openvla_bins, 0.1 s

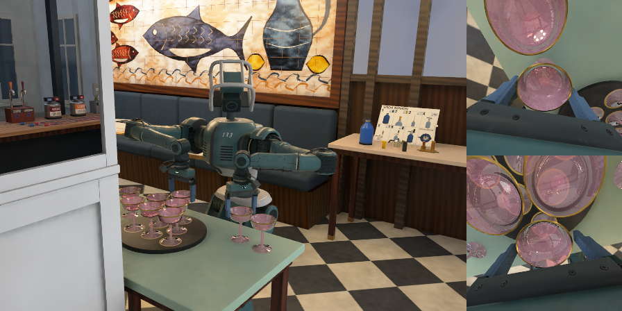R -211 167 1652, 0 97 24, -78 -15 61, 110. L 29 217 1522, -2 97 23, -93 7 -37, 94. Base. Camera 1512, 2 -97 -23

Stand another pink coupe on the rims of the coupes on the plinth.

128 126 128 128 128 128 255 128 125 127 128 128 128 196 128 128 128
